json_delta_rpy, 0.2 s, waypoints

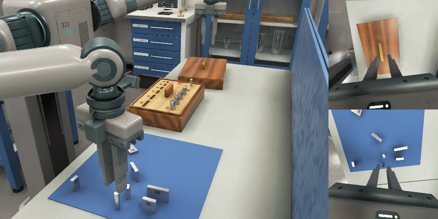R 531 -483 77, 0 1 -100, 96 -28 -1, 25. L 531 401 164, 0 0 -100, 99 11 0, 32. Base. Camera 788 -891 484, -30 84 -45, 94 34 0

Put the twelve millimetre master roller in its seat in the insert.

{"right": {"position": {"x": 0.7, "y": -1.9, "z": -12.0}, "rotation": {"roll": -0.4, "pitch": -0.2, "yaw": 0.0}}, "left": {"position": {"x": -0.1, "y": 0.6, "z": -0.5}, "rotation": {"roll": 0.2, "pitch": -0.1, "yaw": 0.0}}, "base": {"forward": 0.2, "left": 0.0, "turn_left": 0.0}}
